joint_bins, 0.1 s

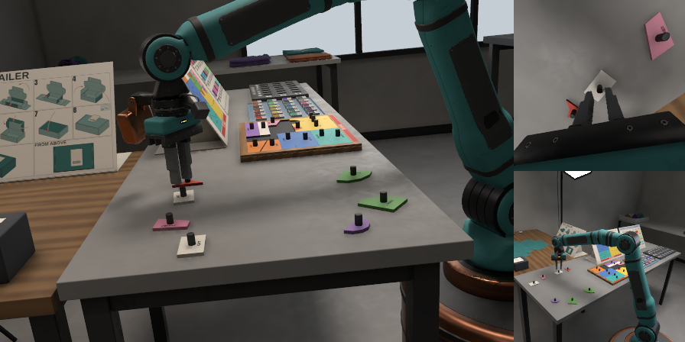R joints -29 17 90 0 73 49, 729 369 48, 0 0 -100, 34 94 0, 22. Camera 378 1248 331, 21 -93 -30, -98 -19 -9

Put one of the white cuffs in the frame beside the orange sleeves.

128 128 130 128 126 128 51
